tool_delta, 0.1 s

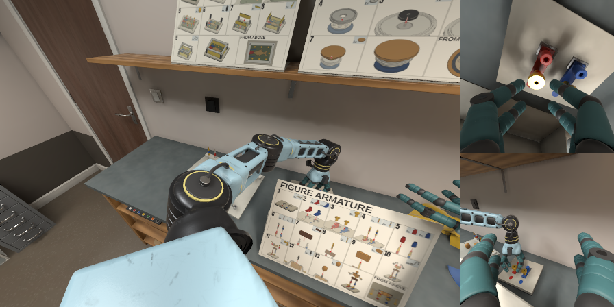R 511 319 245, -10 8 99, 100 0 10, 112, tips 19 -66 131, 19 66 131, -19 66 131, -19 -66 131. L 371 575 433, -2 98 -19, 99 4 10, 34, tips 19 25 131, 19 -25 131, -19 -25 131, -19 25 131. Base. Head 72 38. Camera 657, 0 62 78, 100 0 0

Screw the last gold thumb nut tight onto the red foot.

R500500500t500500500i500500500m500500500r500500500 L503510499486497429501t500501500i500500500m500500500r500500500
